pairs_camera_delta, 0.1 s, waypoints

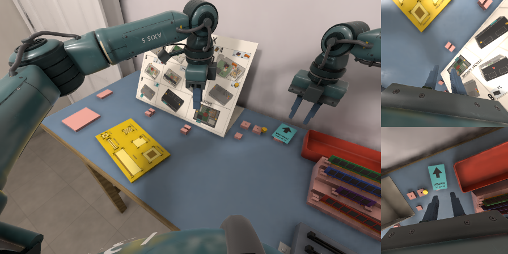R 315 -30 505, -1 72 69, 77 45 -45, 29. L 21 -75 508, 1 72 69, 17 -68 71, 29. Base. Camera 439, 0 -72 -69

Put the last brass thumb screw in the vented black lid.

R: position x=-23 y=-1 z=+19 rotation rx=+0.0 ry=-5.4 rz=-5.1 | L: position x=-1 y=-4 z=-4 rotation rx=-0.1 ry=-0.5 rz=-0.4 | base forward=+0 left=+0 turn_left=+0.0
